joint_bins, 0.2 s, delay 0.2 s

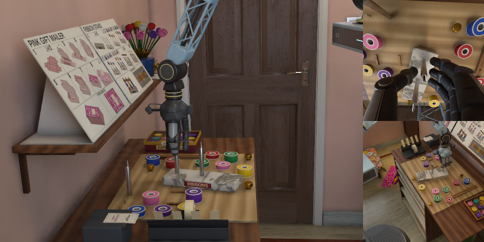R joints -13 67 -19 90 39 29 70, 763 -15 142, 1 0 -100, -18 -98 0, 27, tips 0 -26 176, 30 24 178, 0 24 179, -30 24 178. Torso joints 860. Camera 799 1702 680, -3 -97 -25, -100 5 -4

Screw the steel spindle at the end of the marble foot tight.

140 125 145 130 97 120 67 46 128 128 128 128 128 128 128 128 128 128 128 128 128
